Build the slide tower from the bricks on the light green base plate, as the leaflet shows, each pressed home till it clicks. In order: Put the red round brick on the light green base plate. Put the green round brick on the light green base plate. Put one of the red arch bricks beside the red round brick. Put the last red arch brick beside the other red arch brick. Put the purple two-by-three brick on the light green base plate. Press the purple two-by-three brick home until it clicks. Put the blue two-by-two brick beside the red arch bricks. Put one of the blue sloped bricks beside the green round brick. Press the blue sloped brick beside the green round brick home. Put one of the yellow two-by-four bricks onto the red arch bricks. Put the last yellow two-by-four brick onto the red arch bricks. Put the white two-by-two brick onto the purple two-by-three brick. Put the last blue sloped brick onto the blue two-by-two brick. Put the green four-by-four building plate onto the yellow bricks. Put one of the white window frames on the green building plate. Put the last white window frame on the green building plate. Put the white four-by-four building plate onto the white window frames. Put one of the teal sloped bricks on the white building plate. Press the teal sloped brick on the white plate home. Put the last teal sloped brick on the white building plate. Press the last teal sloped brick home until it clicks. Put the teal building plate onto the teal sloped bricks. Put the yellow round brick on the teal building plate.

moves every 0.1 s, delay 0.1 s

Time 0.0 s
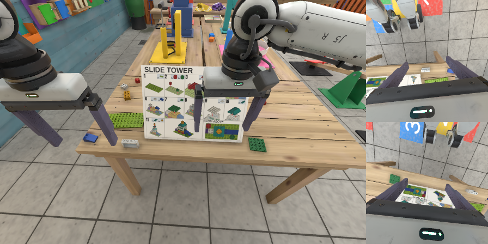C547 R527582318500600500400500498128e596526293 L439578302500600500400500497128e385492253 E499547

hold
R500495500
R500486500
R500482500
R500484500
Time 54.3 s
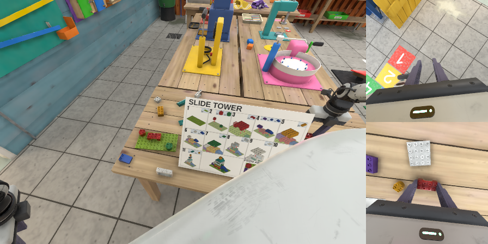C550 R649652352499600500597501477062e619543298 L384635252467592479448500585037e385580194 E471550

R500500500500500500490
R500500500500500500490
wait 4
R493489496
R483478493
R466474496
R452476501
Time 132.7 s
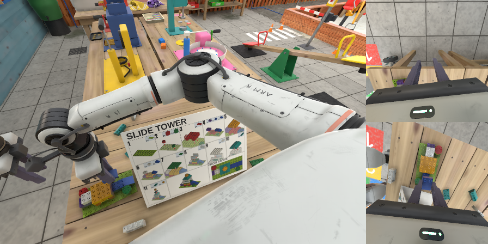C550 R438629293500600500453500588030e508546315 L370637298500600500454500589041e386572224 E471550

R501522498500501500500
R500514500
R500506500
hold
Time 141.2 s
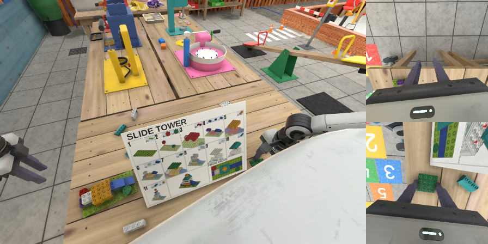C550 R582652313500600500476500597063e628536280 L370638298500600500454500589041e387572224 E471550

hold
R500500500500501500460
R500500500500501500460
R500500500500500500460
hold
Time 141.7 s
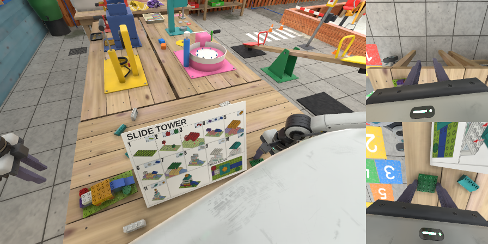C550 R582652313500600500477500597063e628536280 L370638298500600500454500589041e387572224 E471550

hold
R500500500500500500490
R500500500500500500490
R500500500500500500490
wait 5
R499485503
R498469506
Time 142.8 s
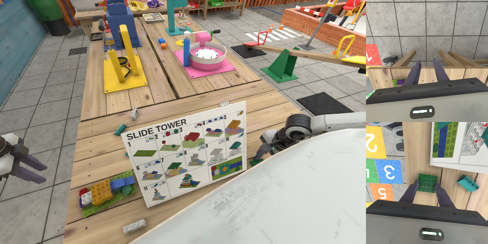C550 R582652313500600500477500597057e628536280 L370638298500600500454500589041e387572224 E471550

R497455507
R495447508e507499475
R491443507500499500500
R487443505
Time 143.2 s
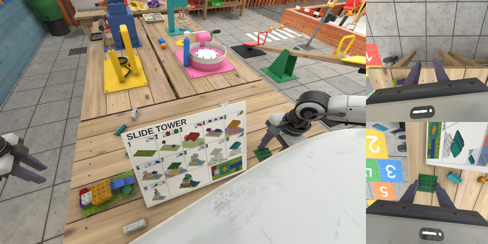C550 R580631317500600500477499597057e631534270 L370638298500600500454500589041e387572224 E471550

R483444502
R480444499499499500500e498506507
R476446496e498508516
R471449493499499500500
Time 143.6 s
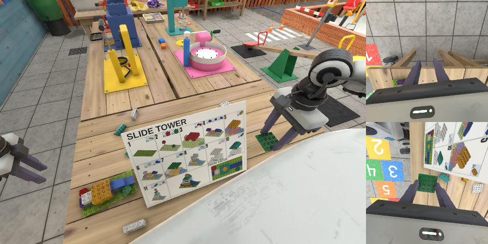C550 R572606317500600500475499597057e631535269 L370638298500600500454500589041e387572224 E471550

R466453489
R461457486500498500500
R457463484
R454468481499498500500
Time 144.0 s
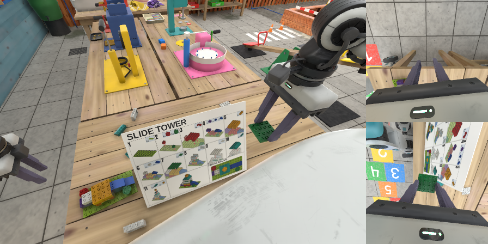C550 R557586312500600501473499596057e627536283 L370638298500600500454500589041e387572224 E471550

R450475479
R447481478499498500500
R446488477499498501500e444483552
R445494477499498501500e439480544
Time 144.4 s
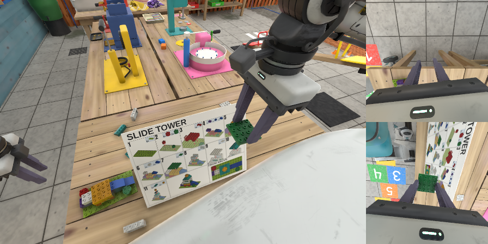C550 R535576303501600501470500596057e609531309 L370638298500600500454500589041e387572224 E471550

R444500478499498501500
R443504478500498501500
R443509479500498501500
R444514480499498501500
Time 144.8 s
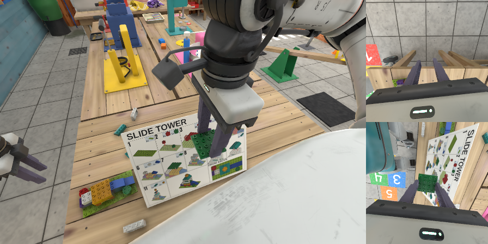C550 R511576293501600501467500595057e580523326 L370638298500600500454500589041e387572224 E471550

R444518482499498501500
R445521484500498502500e440502502
R446524486500497502500
R446526488500497501500
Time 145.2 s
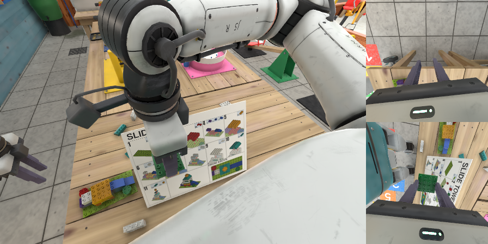C550 R488584286501600500464500593057e550523330 L370638298500600500454500589041e387572224 E471550

R447529490500498501500
R448532492500498502500
R449534494500497502500
R451535496500497501500
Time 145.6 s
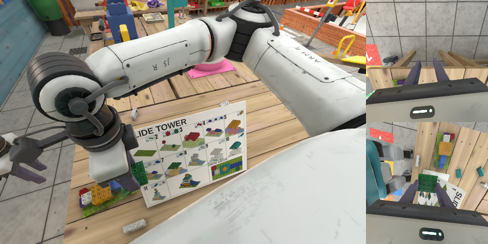C550 R465597282501600500461501592057e528529326 L370638298500600500454500589041e387572224 E471550

R452537498500498501500
R453539501501498502500
R455541504501498502500
R457542506500498501500
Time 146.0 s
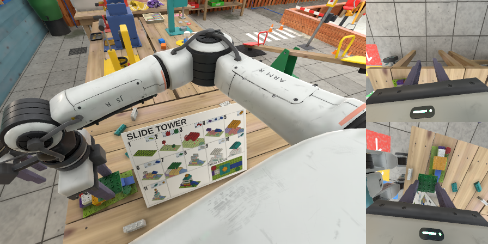C550 R445613281501600500457501590057e512538318 L370638298500600500454500589041e387572224 E471550

R461542508500498501500
R466540510501498502500
R475535510
R484530508501499501500
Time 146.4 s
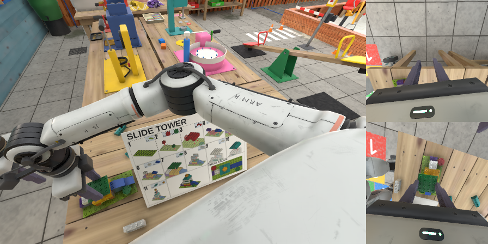C550 R429630284501600499455501589057e500548308 L370638298500600500454500589041e387572224 E471550

R491523505
R497515502
R499507500
R500502500
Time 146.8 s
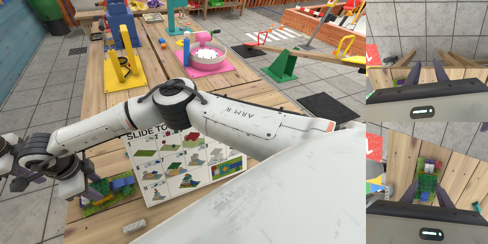C550 R426638286500600500454500589057e497553303 L370638298500600500454500589041e387572224 E471550

hold
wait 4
R500502500
R500504500
R500505500
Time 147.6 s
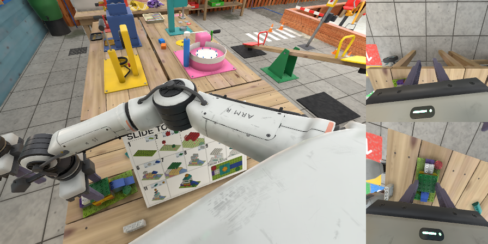C550 R426639286500600500455500589057e497553303 L370638298500600500454500589041e387572224 E471550

R500506500
R502515500
R504523500
R504523501
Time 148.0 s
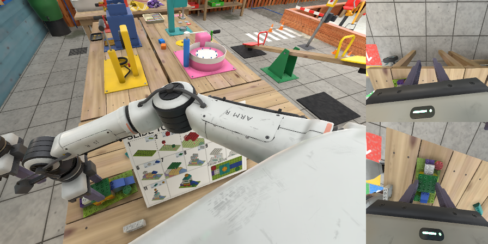C550 R425641286499600500454499589057e496555303 L370637298499600500454500589041e386572225 E471550

R505523501
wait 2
R505522501
R505524501
hold
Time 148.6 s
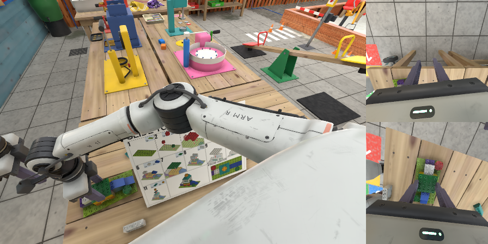C550 R425642287499600500454499589057e496555303 L370637298499600500454500589041e386573225 E471550

hold
R503513500
R501503500500500499510
R501501500500500499505
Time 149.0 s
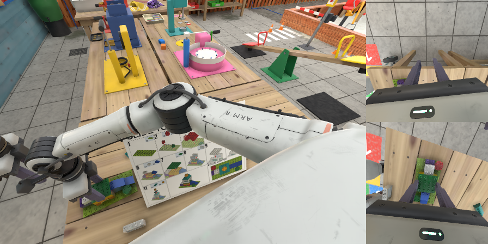C550 R425641286499600500454500589057e497555303 L370637298500600500454500589041e386572225 E471550

hold
hold
hold
R500501500
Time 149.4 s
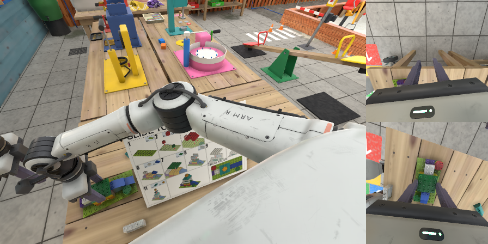C550 R426641286500600500454500589062e497555302 L370637298500600500454500589041e386572224 E471550

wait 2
R499497500
R499491500
R499479500
R500471501
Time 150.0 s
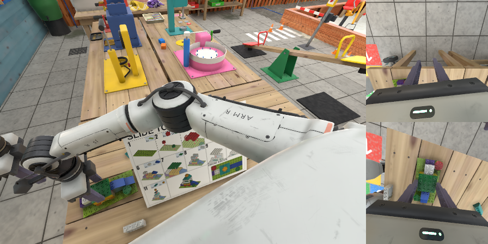C550 R426640286500600500454500589062e497554302 L370637298500600500454500589041e387572224 E471550

R500471500
R500476499
R500487500
hold
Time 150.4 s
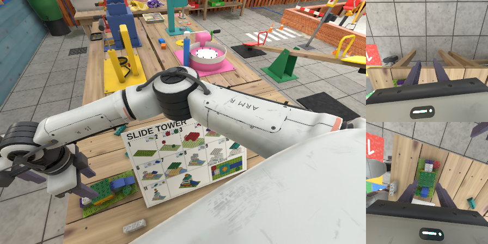C550 R426628286500600500454500589062e497547305 L370638298500600500454500589041e387572224 E471550

hold
R500500500
B500500501
B500500509
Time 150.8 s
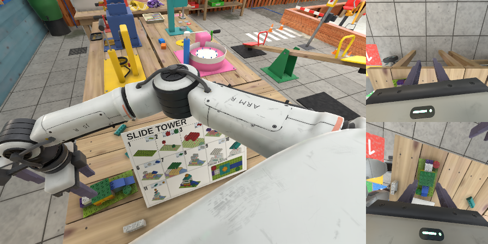C550 R426627286500600500454500589062e497547305 L370638298500600500454500589041e387572224 E471550

B500500525
L499500499 B500500541
R499500499 L499500498 B500500554
B500500562
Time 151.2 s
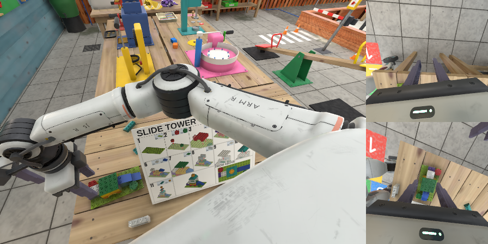C550 R426627286500600500454500589062e499547305 L370637297500600500454500589041e387572227 E471550

R500500499 B500500566
B500500563
B500500555
L500500500 B500500544
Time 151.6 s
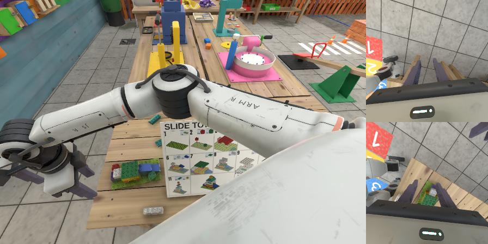C550 R426627286500600500454500589062e499547305 L370637297500600500454500589041e387572226 E471550

B500500529
L500500501
R501500501 L501500502500500500500
hold
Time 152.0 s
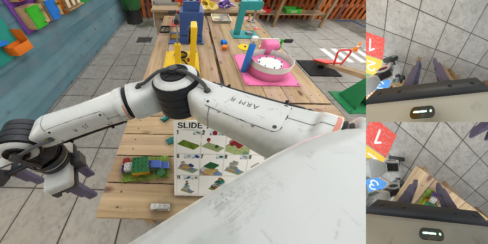C550 R426627286500600500454500589062e497547305 L370638298500600500454500589041e386572224 E471550

hold
hold
R507501512500503501515 L500500500
R516503525499506502500
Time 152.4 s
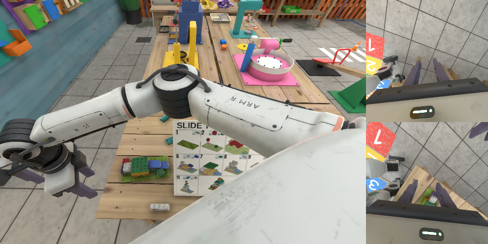C550 R426627286500600500455500589062e498547305 L370637298500600500454500589041e387572224 E471550

R523503537498508503500
R526503543498510504500
R528502547498511505500
R529502547498510505500
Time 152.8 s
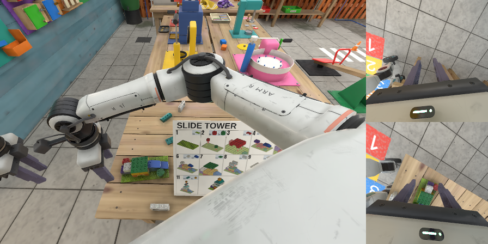C550 R436628303494600498467500595077e511547317 L370637298500600500454500589041e387572224 E471550

R529502547499511504500
R529502547499511504500
R529502548499511504500
R529502548499511505500
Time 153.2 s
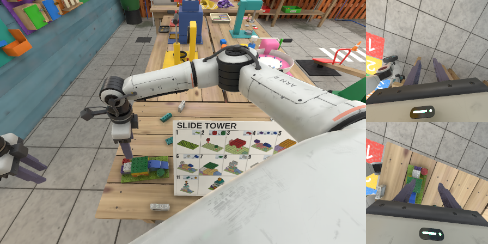C550 R449629324486599498483500599077e530548327 L370637298500600500454500589041e387572224 E471550

R528502548500511505500
R528503548500511504500
R529503548500510504500
R529503548500510505500
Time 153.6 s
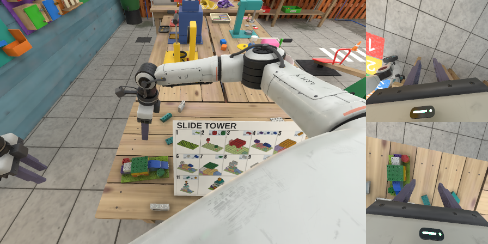C550 R462630346479598500500500600077e546549330 L370637298500600500454500589041e387572224 E471550

R529502549501511505500
R529503548501511504500
R528503548501511505500
R529504549502511505500
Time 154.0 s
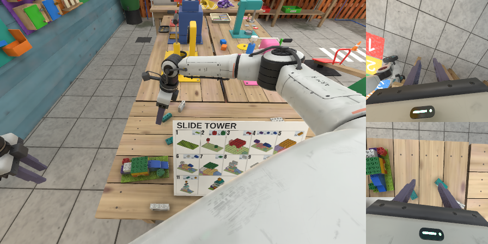C550 R475631367472596504516500599077e557550330 L370637298500600500454500589041e386572224 E471550

R530505549502511504500
R528505548502511504500
R526506545502510504500
R524507540502509504500
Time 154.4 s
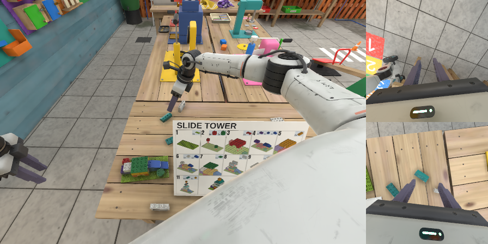C550 R487633388467594511532500595077e562553329 L370637298500600500454500589041e387572224 E471550

R519508532501507503500
R514510524501506502500
R507511513
R502510505
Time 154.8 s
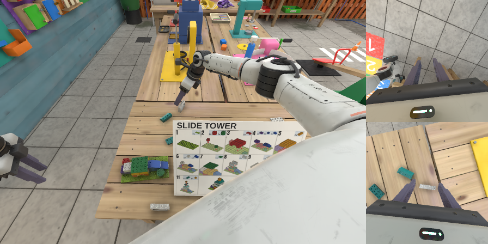C550 R495637401464592516542501591077e558556329 L370637298500600500454500589041e387572224 E471550

R500506501
R500502500
hold
hold
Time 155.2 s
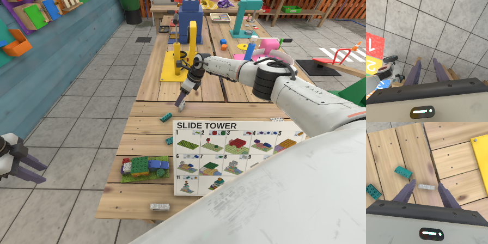C550 R495639402464592516542500591077e557558329 L370637298500600500454500589041e386572224 E471550

hold
R500508500
R501515499
R501518499
R501517500
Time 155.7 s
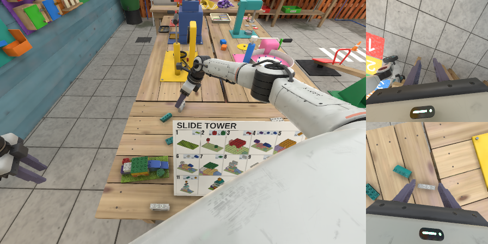C550 R495642401465592516542500591077e556559328 L370637298500600500454500589041e387572224 E471550

R500511500
R499505500
hold
hold
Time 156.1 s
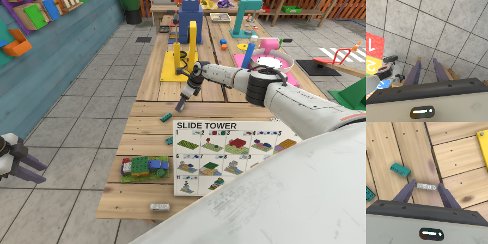C550 R496647401464592516542500591077e553562327 L370637298500600500454500589041e387572224 E471550

R500500500500500500460
R501500500500500500460
R501500500500500500460
hold
R500500500500500500460
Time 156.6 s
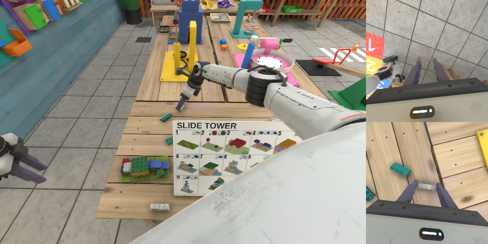C550 R496647401464592516542500591063e553562327 L370637298500600500454500589041e386572224 E471550

R500500500500500500490
R500500500500500500490
R500500500500500500490
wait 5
R496490492500495500500
R490481482500488500500
R484478468500478500500
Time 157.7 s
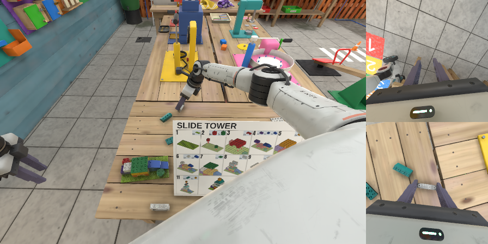C550 R494644399464592515537500593063e555561327 L370637298500600500454500589041e387572224 E471550

R477481455500469500500
R474484449500465500500
R474487447499464500500
R475488446499464500500
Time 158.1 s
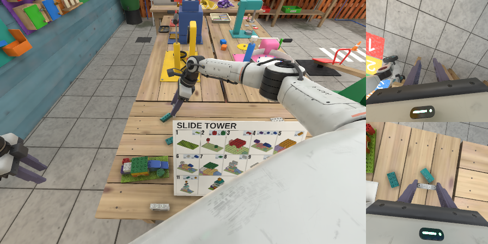C550 R485637380461592498491499600063e561558328 L370637298500600500454500589041e386572224 E471550

R475489446499463500500e487495502
R475490446499463500500e481495502
R476491447499464500500
R477492448499464500500
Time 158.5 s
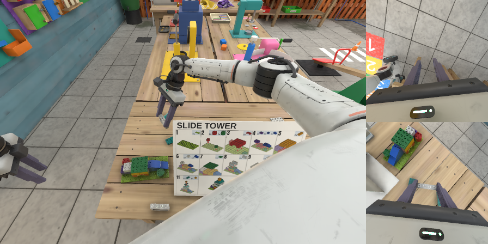C550 R474632356469592477440499580063e557556329 L370637298500600500454500589041e387572224 E471550

R477492448500464500500
R478494448500464500500
R478495449500464500500
R480496454500466500500
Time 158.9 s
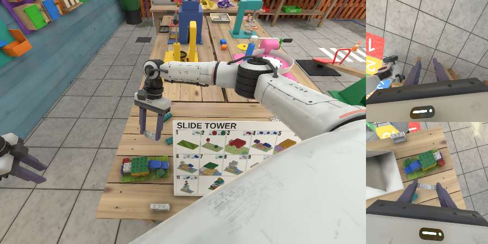C550 R464629333485592464407499536063e544555328 L370638298500600500454500589041e387572224 E471550

R482498459500470500500
R485502466500476500500
R489505475500481500500
R494509486499490500500
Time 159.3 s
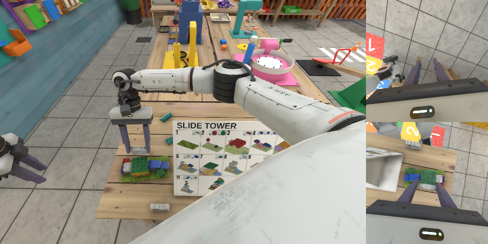C550 R456629316502592461400499494063e529555324 L370638298500600500454500589041e387572224 E471550

R498510496500497500500
R500506500
R500502500
hold
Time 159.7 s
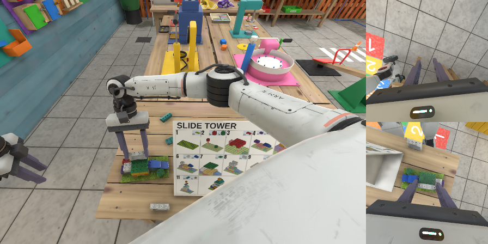C550 R456632314504592462401499488063e525557322 L370638298500600500454500589041e386572224 E471550

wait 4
R500501501
R500503502
R500504501
R500506500
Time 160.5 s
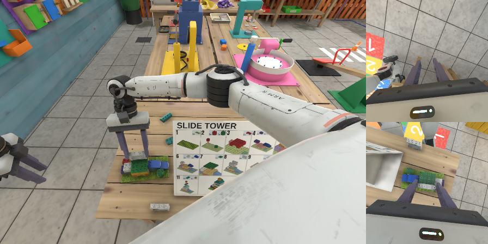C550 R456633314504592462401499488063e524557322 L370638298500600500454500589041e387572224 E471550

R502510499
R503515499
R503516499
hold
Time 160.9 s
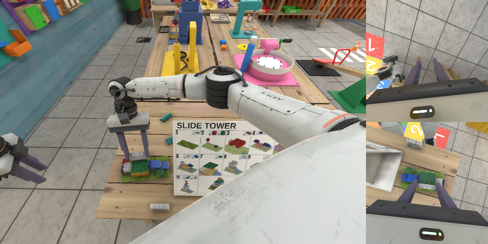C550 R455634315504592462401499488063e524558322 L370637298500600500454499589041e386572225 E471550

hold
hold
R502505499
R501498499
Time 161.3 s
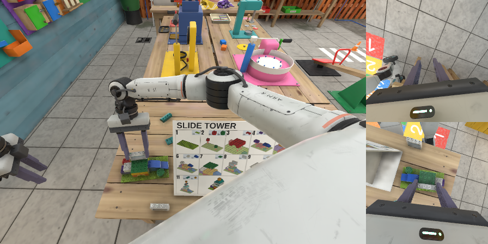C550 R455634315503592462401499488063e524558322 L370638298500600500454500589041e386572224 E471550

R499494499
hold
R499499499
R500502500
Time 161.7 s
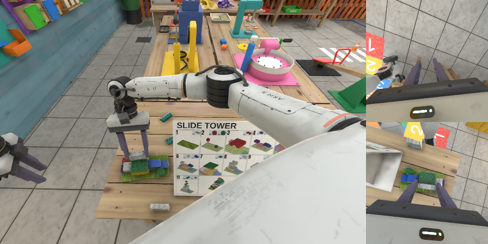C550 R456633314504592462401499488063e524558322 L370637298500600500454500589041e386572224 E471550

R500503500
R501505500
R502510500
R503514500
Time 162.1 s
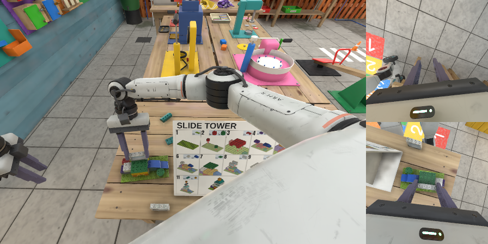C550 R456635314504592462401499488063e524558322 L370637298500600500454500589041e387572224 E471550

R503513500
hold
hold
hold
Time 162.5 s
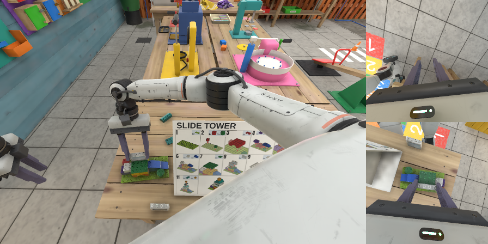C550 R455635315503592461401499488063e524559322 L370638298500600500454499589041e386572224 E471550

R501505500
R500498500
R500496499
hold
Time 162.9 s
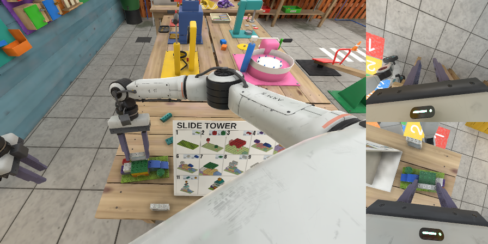C550 R456635314504592462401499488063e525558322 L370638298500600500454500589041e387572224 E471550

R500499499
R500501500
R500503500
R500505500
